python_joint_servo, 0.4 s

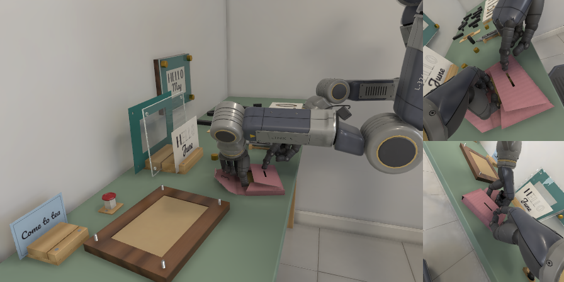R joints 8 -13 -38 103 -3 -49 -8, 361 28 844, 10 7 -99, 81 58 13, 0, tips 33 78 95, 29 112 120, 6 40 64, -10 38 58, -22 38 55. L joints 0 17 7 73 36 -88 -74, 448 122 818, -13 -5 -99, -35 94 0, 1, tips 18 -35 107, 18 -59 108, 6 -43 74, -10 -40 67, -21 -39 60. Torso joints 668. Base. Camera 257 795 1201, 36 -86 -35, -93 -37 -4
right.servo_j([0.131, -0.226, -0.672, 1.799, -0.047, -0.852, -0.136])
right.gripper.move(0.000)
right.move_thumb(0.033, 0.078, 0.095)
right.move_index(0.029, 0.112, 0.120)
right.move_middle(0.006, 0.040, 0.064)
right.move_ring(-0.010, 0.038, 0.058)
right.move_little(-0.022, 0.038, 0.055)
left.servo_j([0.002, 0.304, 0.118, 1.283, 0.620, -1.543, -1.285])
left.gripper.move(0.001)
left.move_thumb(0.018, -0.035, 0.107)
left.move_index(0.018, -0.059, 0.108)
left.move_middle(0.006, -0.043, 0.074)
left.move_ring(-0.010, -0.040, 0.067)
left.move_little(-0.021, -0.039, 0.060)
torso.move(0.668)
base.move(0.000, 0.000, 0.000)

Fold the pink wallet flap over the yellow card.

right.servo_j([0.154, -0.315, -0.630, 1.784, 0.002, -0.717, -0.249])
right.move_index(0.029, 0.109, 0.122)
right.move_ring(-0.010, 0.037, 0.059)
right.move_little(-0.022, 0.038, 0.054)
left.servo_j([0.000, 0.305, 0.115, 1.272, 0.610, -1.535, -1.285])
left.gripper.move(0.004)
left.move_index(0.016, -0.064, 0.112)
torso.move(0.667)
